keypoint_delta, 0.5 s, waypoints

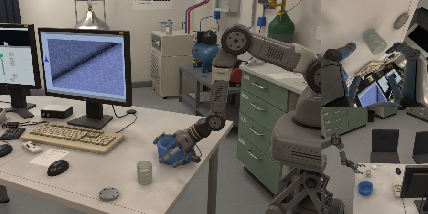R 13 556 1154, -74 64 19, -62 -77 16, 94, tips 0 -54 123, 54 0 123, 0 54 123, -54 0 123. Camera 672, 0 31 95, 100 1 0

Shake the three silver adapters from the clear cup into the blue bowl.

R502506503499502498496493499t500500500i500500500m500500500r500500500
